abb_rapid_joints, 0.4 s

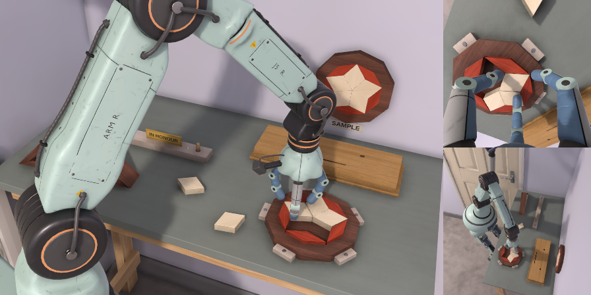R joints 22 16 111 5 44 -54, 397 -164 926, 0 0 -100, 88 48 0, 55, tips 0 -35 147, 31 18 147, -31 18 147. Torso joints 235. Base. Camera -283 -524 1621, 62 51 -59, 64 -77 1
MoveAbsJ [21.9,16.4,111.0,5.4,43.7,-54.5], vmax, fine, tool0;
g_MoveTo 55.3;
Set_thumb [0.0,-35.4,146.8];
Set_index [31.0,18.1,146.7];
Set_middle [-30.9,17.9,146.8];
Set_torso [235.3];
Set_base [0.0,0.0,0.0];

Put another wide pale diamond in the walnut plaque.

MoveAbsJ [24.7,16.5,111.4,11.4,41.6,-61.7], vmax, fine, tool0;
g_MoveTo 59.1;
Set_thumb [0.0,-37.4,146.8];
Set_index [33.1,19.0,146.8];
Set_middle [-32.0,18.3,146.7];
Set_base [0.0,-0.1,0.0];
